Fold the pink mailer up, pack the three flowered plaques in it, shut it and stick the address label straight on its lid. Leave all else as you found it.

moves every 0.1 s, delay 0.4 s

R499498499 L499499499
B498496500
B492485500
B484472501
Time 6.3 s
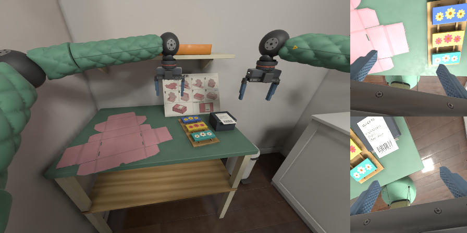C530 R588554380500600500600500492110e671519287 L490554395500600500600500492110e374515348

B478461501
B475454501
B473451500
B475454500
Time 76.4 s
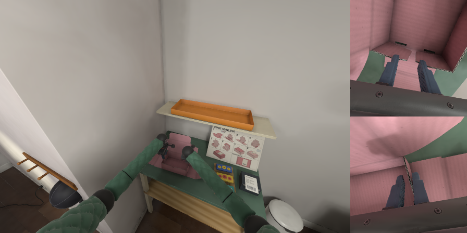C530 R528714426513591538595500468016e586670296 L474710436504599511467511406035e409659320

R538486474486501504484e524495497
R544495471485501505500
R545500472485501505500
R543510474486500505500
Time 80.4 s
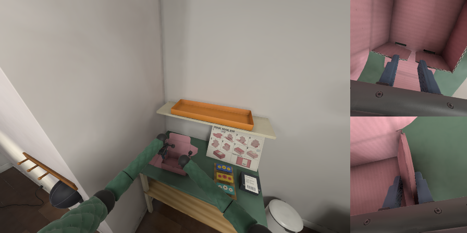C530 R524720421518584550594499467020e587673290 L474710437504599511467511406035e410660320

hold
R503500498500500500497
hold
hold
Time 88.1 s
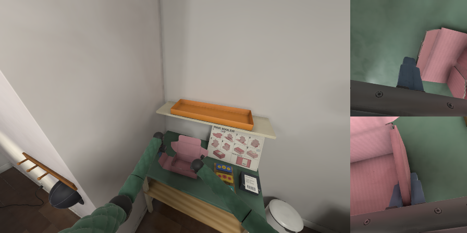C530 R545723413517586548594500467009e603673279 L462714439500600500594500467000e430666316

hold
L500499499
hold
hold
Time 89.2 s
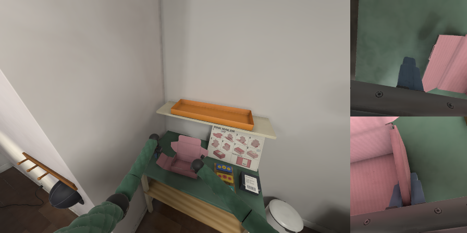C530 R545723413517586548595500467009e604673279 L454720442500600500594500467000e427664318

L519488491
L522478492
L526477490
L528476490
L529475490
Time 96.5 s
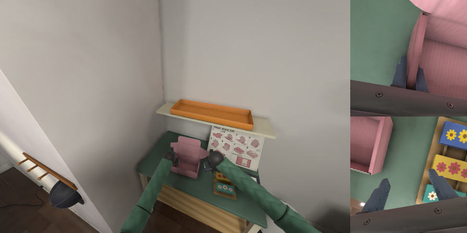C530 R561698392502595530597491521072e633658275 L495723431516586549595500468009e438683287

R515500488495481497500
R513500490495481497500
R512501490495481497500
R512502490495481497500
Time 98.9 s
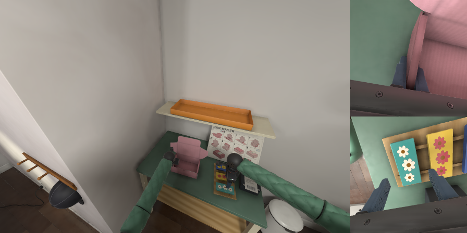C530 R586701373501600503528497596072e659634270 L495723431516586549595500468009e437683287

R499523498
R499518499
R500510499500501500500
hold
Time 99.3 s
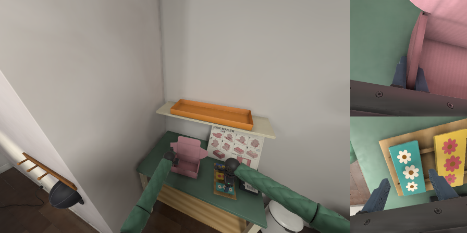C530 R585713372502600501528498596072e656637270 L495723431516586549595500468009e438683286

hold
R499498500500500500495
hold
hold
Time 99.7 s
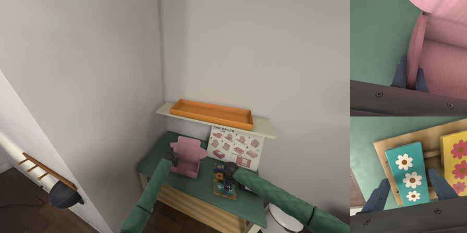C530 R585720372502600501528498596072e654640270 L495723431516586549595500468009e438683286

R500499499500500499495
hold
R499498499500500500495
hold
R499498499500500500495
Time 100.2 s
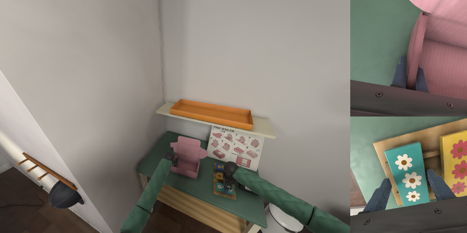C530 R585720372502600501529499596067e654640270 L495723431516586549595500468009e438683287

hold
hold
hold
R499499499501500500495
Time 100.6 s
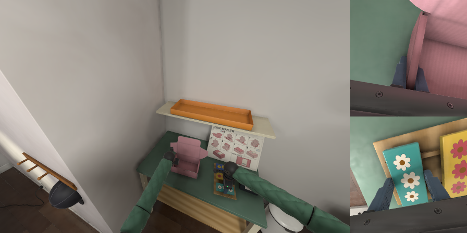C530 R585720372502600501529499596056e654640270 L495723431516586549595500468009e438683287

hold
R499499499500500500500
hold
R499495499
R499476499
R497455500
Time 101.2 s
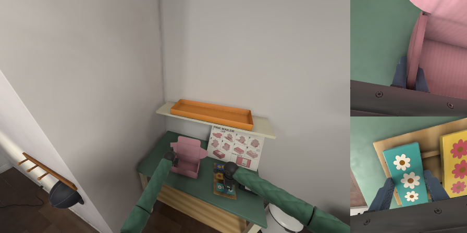C530 R585720372502600502528498596055e654640270 L495723431516586549595500468009e438683287

R490446505
R479451512
R467468522499501500500
R458483529499502501500e468511541
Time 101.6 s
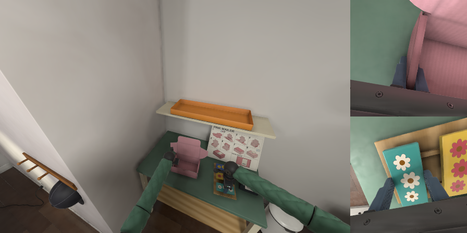C530 R585717372502600501529498596055e655639270 L495723430516586549595500468009e438683286

R453495532
R454499532500501500500
R453501532
R454501533
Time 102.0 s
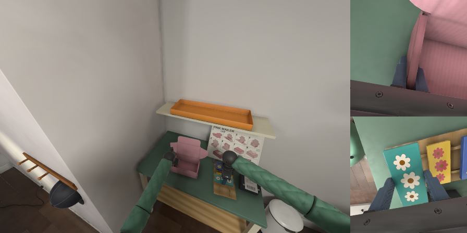C530 R577698377502600501529498596055e653637277 L495723431516586549595500468009e437683287

R454503533
R454504532500501501500
R454503533
R455503532
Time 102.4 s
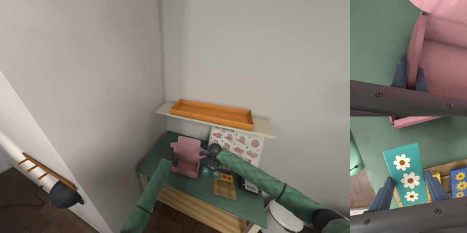C530 R559698391501600500531500595055e638642293 L495723430516586549595500468009e438683286

R454503533
R457503530
R473500518
R489499506
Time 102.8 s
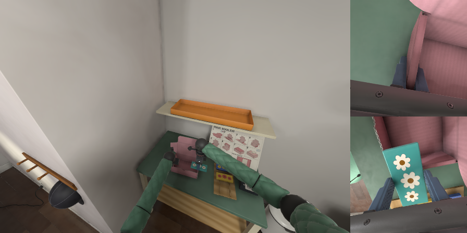C530 R540700405500600499532501595055e620645307 L495723430516586549595500468009e438683286

hold
hold
hold
hold
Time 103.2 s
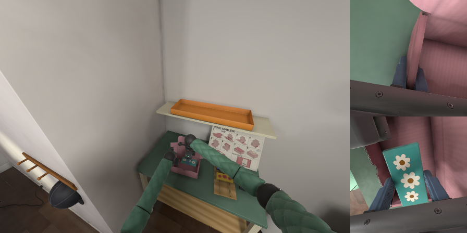C530 R524702416500600499532501595055e603645318 L496723430516586549595500468009e439683285

hold
R500499499
hold
R500498499
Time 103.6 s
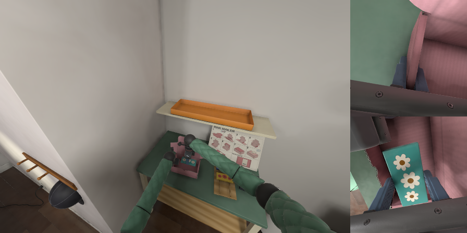C530 R524702417500600500532500595055e603645318 L496723430516586549595500468009e438683286

hold
hold
R499519499500501500490
R499538499
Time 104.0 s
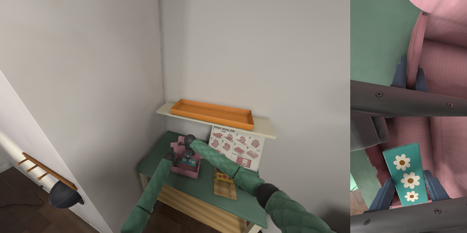C530 R524702417500600500532500595055e603645318 L496723430516586549595500468009e439683286

R499548498
R499542499
R500533499
R499523498
R499511498
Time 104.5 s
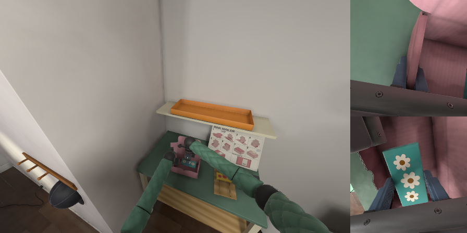C530 R524710417500600499533501595055e601647317 L496723430516586549595500468009e439683286

R499506498500500500513
hold
hold
hold
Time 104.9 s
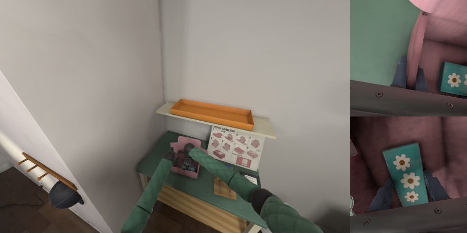C530 R524724417500600500533500595055e597651315 L496723430516586549595500468009e439683286

hold
hold
hold
R500498499
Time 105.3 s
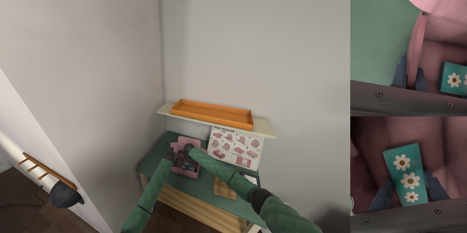C530 R524724418500600500532500595055e597651316 L496723431516586549595500468009e439683287

hold
hold
hold
R499475499e503491508
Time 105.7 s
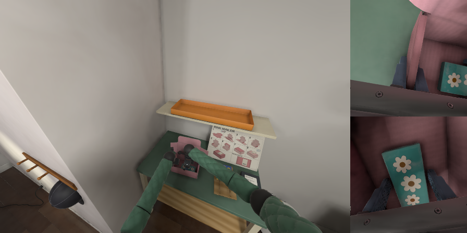C530 R524726417500600500533500595068e597651315 L496723430516586549595500469009e439683286

R500451499
R502439499
R506444496500500500504
R522457491
R540475485
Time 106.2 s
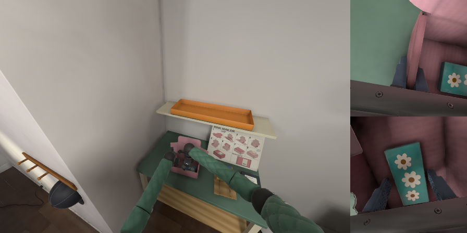C530 R524719417500600500533500595068e598650315 L496723430516586549595500468009e439683285

R551489482
R554494480500500500500
R554496480
R554497480
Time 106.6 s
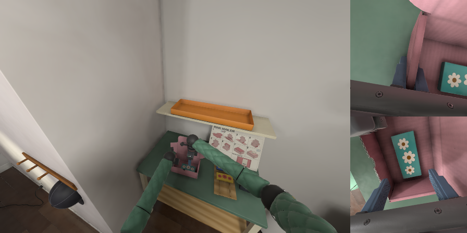C530 R531699414500600500533500595072e608644316 L496723430516586549595500469009e439683285

R554497479500500500500
R554497480
R553500480501500500500
R553504480
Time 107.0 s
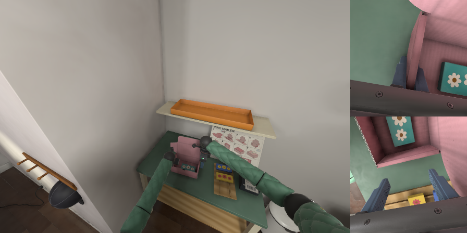C530 R553697407500600501533499595072e625643305 L495723430516586549595500468009e438683286

R553508480501501500500
R548509483e525488476
R530506488
hold
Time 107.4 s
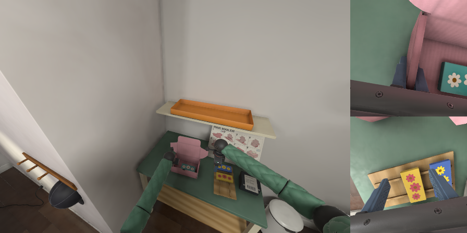C530 R576697398500600502533498595072e642639293 L495723430516586549595500468009e438683286

R499500499
hold
R499500499502500499500
R498505495507498497500
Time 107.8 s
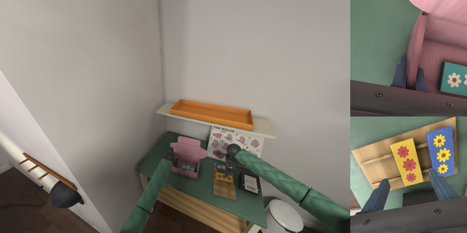C530 R592701393499600503533498594072e653634281 L495723431516586549595500468009e437683286

R497511492512497495500
R497515492515497494500
R497519494514497494500
R499526500509498496500
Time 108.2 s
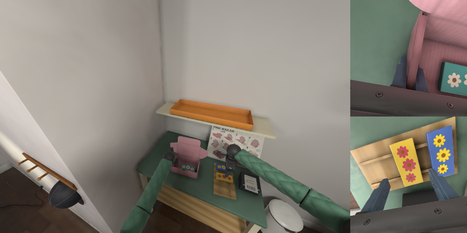C530 R592702393501600505533495594072e653635281 L495723430516586549595500468009e438683286

R501533505
R501531507
R501523506
R500511502
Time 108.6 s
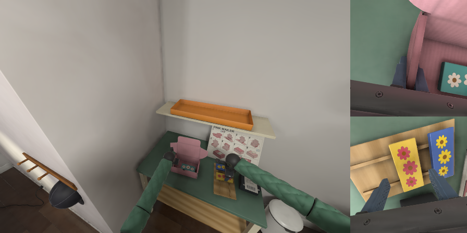C530 R591709391508597524528475593072e655636274 L495723431516585549595500468009e437683286

hold
R499500499500500500495
hold
R499500499500500500495
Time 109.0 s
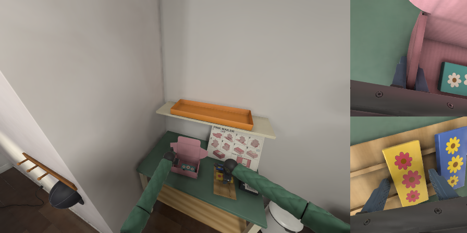C530 R592721393508597525527474593072e652641274 L495723430516586549595500468009e438683286

hold
R499499499500500500495
hold
R500498499501500500495
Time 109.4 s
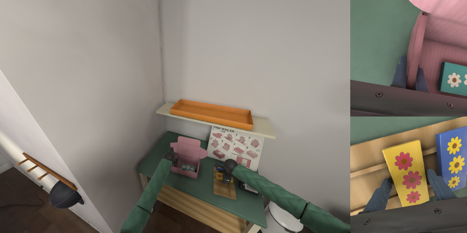C530 R592722394508597525527474593064e651641274 L495723431516586549595500468009e438683287

hold
hold
hold
R497477494500500500495
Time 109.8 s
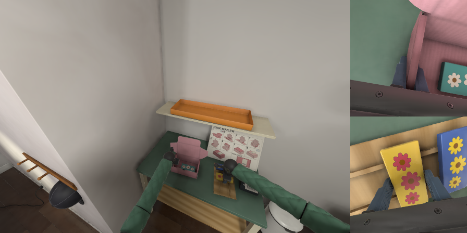C530 R592722393508597524527474593057e651641274 L495723431516586549595500468009e438683286

R494456489
R487445491498500500500
R477452496496500501500
R465463507492501502500
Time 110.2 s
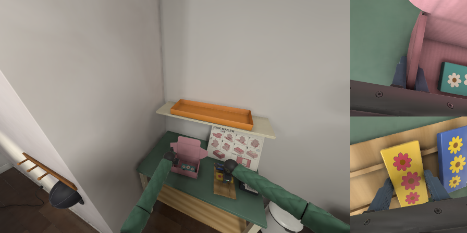C530 R592722393508597525527474593057e651641274 L495723431516586549595500468009e438683286

R455477515490502503500
R448487521490502503500
R448494521493501502500
R449499520496501502500
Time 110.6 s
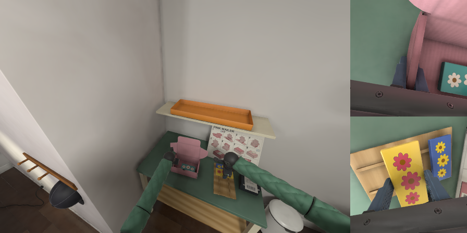C530 R586702391507597522528477593057e655637275 L495723431516585549595500468009e437683287

R449502520497501501500
R448503521497500501500
R448503521497500501500
R449503521497501501500
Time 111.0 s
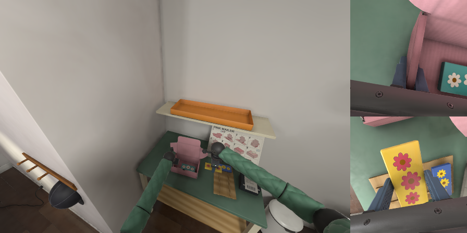C530 R566698399504600509530490595057e641641291 L495723430516586549595500468009e438683286

R449503521497501501500
R449503520497500501500
R452502519498500501500
R470500511
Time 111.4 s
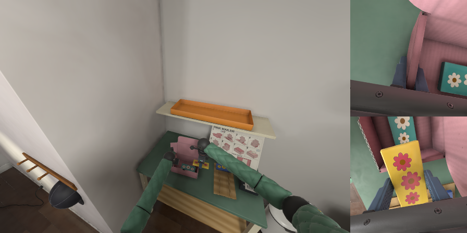C530 R545700408502600504531496595057e623645304 L495723430516586549595500468009e438683286

R488498504
R500499499
hold
hold
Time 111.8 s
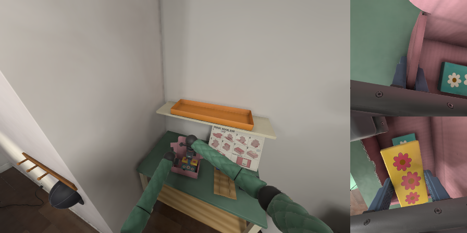C530 R525702416500600500532500595057e605646316 L496723430516586549595500468009e439683285

hold
R499516499499500500490
R499534499e488506501
R499541498500500500500e487508499
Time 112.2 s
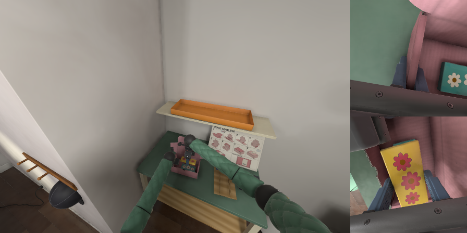C530 R524702417500600500532500595057e602646317 L496723430516586549595500468009e438683286

R500533500
R500526499
R499519499
R499509499
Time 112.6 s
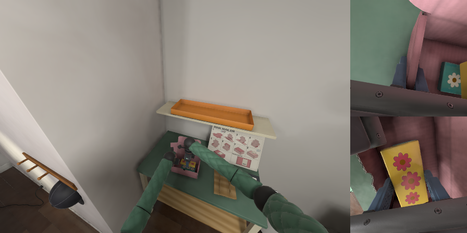C530 R524711417500600499532501595056e600647317 L496723430516586549595500468009e439683286

R499505498500500500511
hold
hold
hold
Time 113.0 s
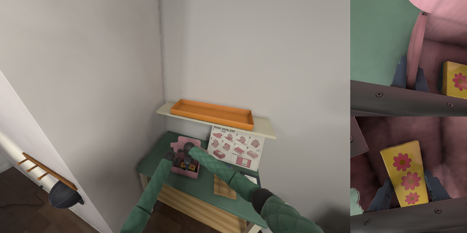C530 R524721417500600500532500595057e598650315 L496723430516586549595500469009e439683286

hold
hold
hold
hold
hold
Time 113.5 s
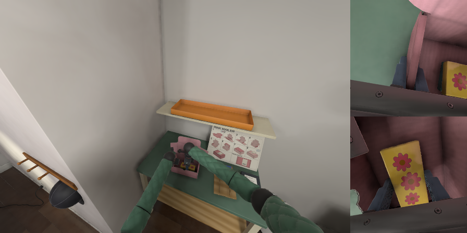C530 R524721418501600501532499595056e598650316 L496723430516585549595500469009e439683286

hold
R500498499
hold
hold
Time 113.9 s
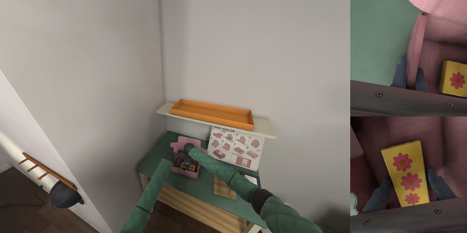C530 R524722417500600500532500595068e597651315 L496723430516585549595500469009e439683285

R499477499
R500455499500500500505
R504443499
R510451495
R525465491
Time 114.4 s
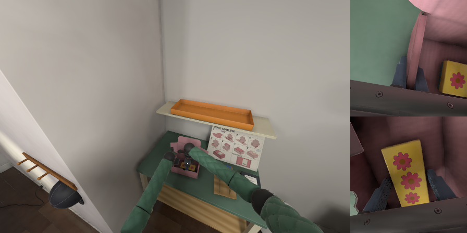C530 R524722417500600500532500595068e598651315 L496723430516585549595500469009e439683285

R540481485500499500500
R550492482
R552495481501499500500
R551497481
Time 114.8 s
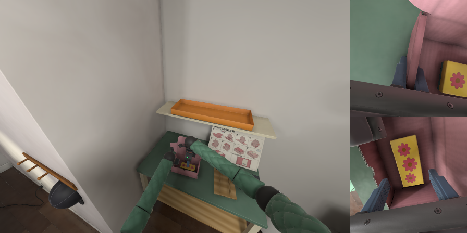C530 R526703416500600500532500595073e604646316 L496723430516585549595500469009e439683285

R550497481500499501500e537491478
R549496482500499501500
R549498483500499500500
R550500489501499500500
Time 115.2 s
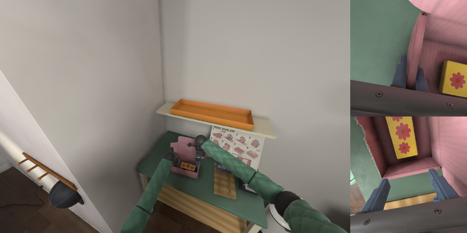C530 R545698410500600501531499595073e620644308 L495723430516585549595500469009e438683285

R551500499501498500500
R549504511501498500500
R546506521501498500500
R545508526501498500500
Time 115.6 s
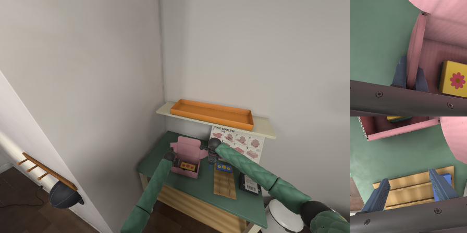C530 R566697402499600502530499596073e637641296 L495723430516585549595500468009e438683286

R541507525501498500500
R526503515
R509499505
hold
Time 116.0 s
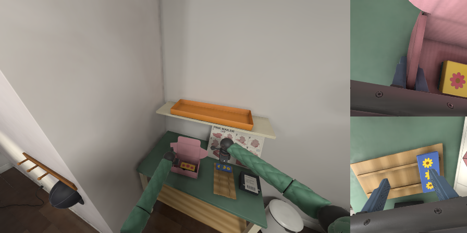C530 R586699406499600503527497596073e644636292 L495723430516585549595500468009e438683286

R498498499
hold
hold
hold
